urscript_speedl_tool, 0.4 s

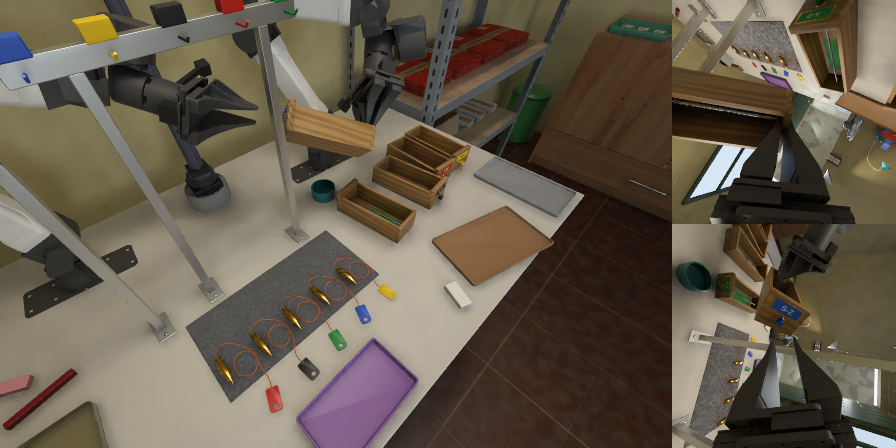R -157 263 508, 94 33 -8, 33 -94 10, 24. L 51 343 554, -8 53 -85, 92 36 13, 7. Camera 1301, -1 74 67, 100 2 0

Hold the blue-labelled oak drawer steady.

speedl(in_tool([-0.019, 0.004, -0.086, -0.01, 0.00, 0.01]), a=5) # right
rq_move(172) # right
speedl(in_tool([0.008, 0.077, -0.032, -0.21, 0.07, -0.24]), a=5) # left
rq_move(255) # left
